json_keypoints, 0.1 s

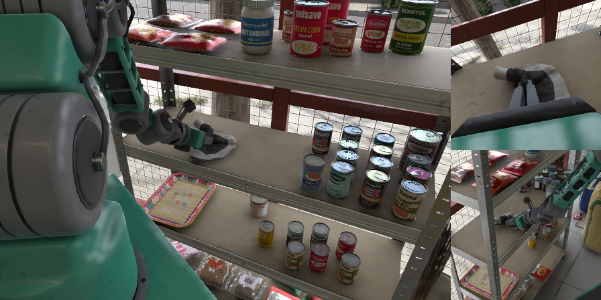R 547 457 753, 76 30 -57, 36 -93 -1, 8. Camera 59 -277 1288, 51 67 -55, 79 -61 -1
{"arm": {"points": [455.0, 420.4, 821.6, 541.6, 469.8, 753.4, 551.6, 444.1, 753.1]}}

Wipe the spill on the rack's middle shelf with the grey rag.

{"arm": {"points": [466.9, 384.3, 818.2, 553.5, 432.3, 749.2, 563.0, 408.0, 749.1]}}
